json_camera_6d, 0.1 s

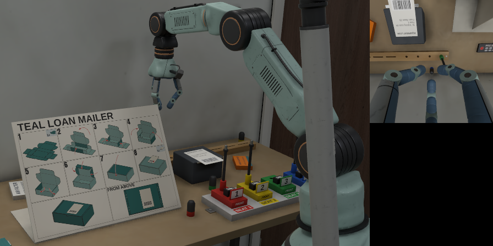R -70 -59 1762, -4 95 30, -100 -2 -7, 26, tips 0 -21 147, 18 11 146, -18 11 147. Base. Camera 702, 5 -95 -30
{"arm": {"position": [-0.070, -0.059, 1.762], "rotation": [0.063, 0.301, -0.952, -0.997, -0.019, -0.073], "gripper": 0.026, "thumb": [0.000, -0.021, 0.147], "index": [0.018, 0.011, 0.146], "middle": [-0.018, 0.011, 0.147]}, "base": [0.000, 0.000, 0.000]}

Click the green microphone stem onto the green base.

{"arm": {"position": [-0.109, -0.049, 1.771], "rotation": [0.063, 0.303, -0.951, -0.997, -0.026, -0.075], "gripper": 0.026, "thumb": [0.000, -0.020, 0.147], "index": [0.019, 0.011, 0.147], "middle": [-0.018, 0.011, 0.147]}, "base": [0.000, 0.000, 0.000]}
